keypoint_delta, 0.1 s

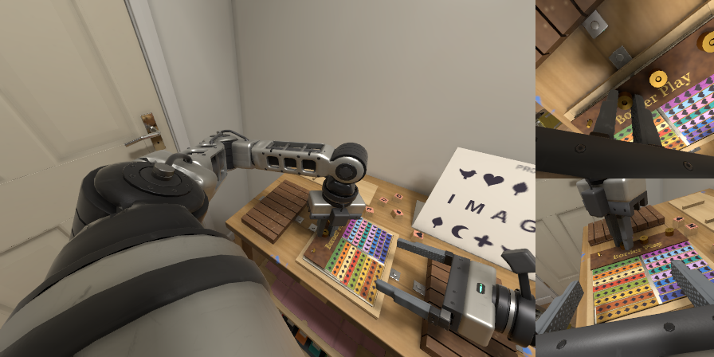R 251 349 174, -65 34 68, 72 0 69, 110. L 149 390 279, -1 100 0, 100 1 0, 18. Base. Head 57 38. Camera 434, 0 62 79, 100 0 0

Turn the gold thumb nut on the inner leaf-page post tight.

R500500500 L500500500490500485509500514 B500500500
